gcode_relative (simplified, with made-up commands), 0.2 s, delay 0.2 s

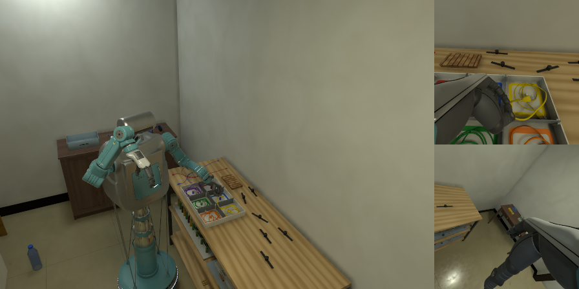R 504 -257 639, 0 0 -100, 100 0 0, 96, tips 15 -12 123, 21 106 124, 4 106 125. L 367 407 105, 58 -26 -77, 2 -94 33, 0, tips 18 -38 107, 19 -51 108, 7 -45 64. Base. Camera 1499 -873 1406, -60 66 -46, 73 68 3

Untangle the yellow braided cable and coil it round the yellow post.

T2 G91 G1 X43.5 Y3.4 Z-8.6 A8.8 B-2.8 C-14.0 S0.0
